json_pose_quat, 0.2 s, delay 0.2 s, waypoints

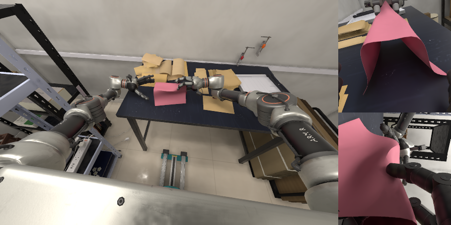R 692 28 864, -12 98 -16, -14 14 98, 26, tips 0 -3 141, 23 0 138, 0 41 147, -23 1 140. L 691 216 824, -2 -99 -12, -95 6 -30, 126, tips 0 76 145, 23 -87 140, 0 -74 147, -23 -74 147. Camera 124 10 1319, 61 8 -79, 13 -99 0
{"right": {"position": [0.692, 0.028, 0.864], "rotation": [0.001, -0.091, 0.756, 0.648], "gripper": 0.026, "thumb": [0.000, -0.003, 0.141], "index": [0.023, 0.000, 0.138], "middle": [0.000, 0.041, 0.147], "ring": [-0.023, 0.001, 0.140]}, "left": {"position": [0.691, 0.216, 0.824], "rotation": [0.399, 0.435, -0.607, 0.532], "gripper": 0.126, "thumb": [0.000, 0.076, 0.145], "index": [0.023, -0.087, 0.140], "middle": [0.000, -0.074, 0.147], "ring": [-0.023, -0.074, 0.147]}}

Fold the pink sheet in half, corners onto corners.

{"right": {"rotation": [-0.005, -0.089, 0.757, 0.648], "gripper": 0.012, "thumb": [0.000, 0.005, 0.136], "index": [0.023, -0.007, 0.134], "middle": [0.000, 0.042, 0.147], "ring": [-0.023, -0.007, 0.134]}, "left": {"position": [0.691, 0.216, 0.818], "rotation": [0.442, 0.484, -0.565, 0.500], "thumb": [0.000, 0.075, 0.145], "index": [0.023, -0.086, 0.140], "middle": [0.000, -0.073, 0.147]}}
